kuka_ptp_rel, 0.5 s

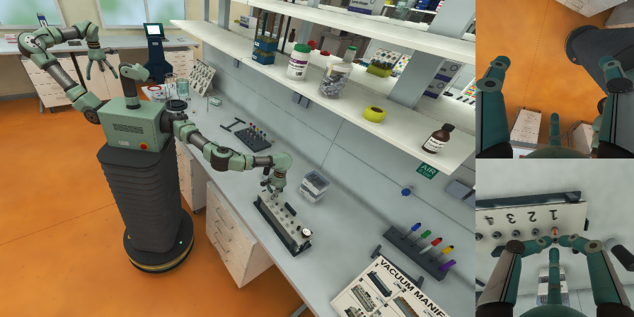R joints 86 138 -91 64 -114 102 74, -148 -771 1048, 7 -5 -100, 100 1 7, 13, tips 0 -14 145, 13 8 144, -13 6 145. L joints -1 140 26 105 -74 115 -98, 318 319 1367, 0 0 -100, 0 -100 0, 142, tips 0 82 147, 71 -41 147, -71 -41 147. Torso joints 449. Base. Camera -927 -545 1903, 77 -1 -64, 8 -99 11

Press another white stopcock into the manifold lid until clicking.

R: PTP_REL {A1 -0.58, A2 -1.48, A3 3.93, A4 12.37, A5 -2.69, A6 1.75, A7 12.31}
R: GRIP(19.9)
R: SET_thumb({thumb_x 0.0, thumb_y -5.0, thumb_z 1.5})
R: SET_index({index_x 2.4, index_y 1.1, index_z 2.2})
R: SET_middle({middle_x -1.9, middle_y 1.9, middle_z 1.0})
